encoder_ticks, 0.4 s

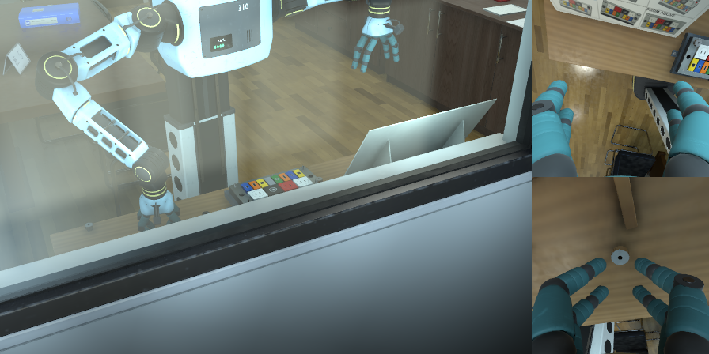R joints 50 81 -92 108 -101 59 -35, 293 -364 40, -19 9 -98, -43 -90 0, 30, tips 19 -23 131, 19 23 131, -19 23 131, -19 -23 131. L joints 118 98 -103 132 -83 103 -54, 322 360 338, 0 0 -100, 0 -100 0, 112, tips 19 66 131, 19 -66 131, -19 -66 131, -19 66 131. Torso joints 787. Base. Camera 1537 -896 966, -71 49 -51, 59 81 -3
2614,2964,999,3281,904,2724,1645,30,19,-23,131,19,23,131,-19,23,131,-19,-23,131,3386,3159,879,3555,1108,3220,1434,112,19,66,131,19,-66,131,-19,-66,131,-19,66,131,787,0,0,2048

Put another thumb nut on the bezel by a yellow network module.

2603,2948,993,3260,899,2708,1643,30,18,-23,131,19,23,131,-19,23,131,-19,-23,131,3385,3158,879,3555,1108,3220,1434,112,19,66,131,19,-66,131,-19,-66,131,-19,66,131,787,0,0,2048
